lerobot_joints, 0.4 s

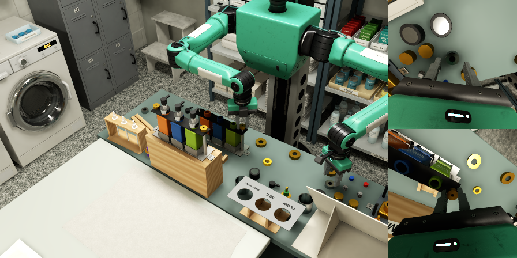R joints 90 -1 -85 83 -90 94 -136, 532 144 145, -1 1 -100, -64 77 1, 23. L joints 107 81 -118 104 -90 78 -7, 498 521 48, 1 0 -100, -50 -87 0, 52. Torso joints 620. Base. Camera 1535 810 1162, -56 -52 -65, -64 77 -7
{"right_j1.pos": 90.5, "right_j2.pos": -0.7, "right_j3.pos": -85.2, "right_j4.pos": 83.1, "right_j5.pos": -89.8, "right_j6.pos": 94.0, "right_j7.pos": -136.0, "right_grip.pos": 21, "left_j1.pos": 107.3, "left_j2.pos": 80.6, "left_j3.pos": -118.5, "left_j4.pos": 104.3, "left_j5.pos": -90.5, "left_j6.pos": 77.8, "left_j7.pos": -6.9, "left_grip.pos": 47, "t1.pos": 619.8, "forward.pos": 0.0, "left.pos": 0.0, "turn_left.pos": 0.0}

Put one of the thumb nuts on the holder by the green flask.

{"right_j1.pos": 89.8, "right_j2.pos": -0.7, "right_j3.pos": -85.9, "right_j4.pos": 83.1, "right_j5.pos": -90.3, "right_j6.pos": 93.3, "right_j7.pos": -136.1, "right_grip.pos": 16, "left_j1.pos": 107.2, "left_j2.pos": 80.6, "left_j3.pos": -118.5, "left_j4.pos": 104.3, "left_j5.pos": -90.5, "left_j6.pos": 77.8, "left_j7.pos": -6.9, "left_grip.pos": 47, "t1.pos": 619.8, "forward.pos": 0.0, "left.pos": 0.0, "turn_left.pos": 0.0}
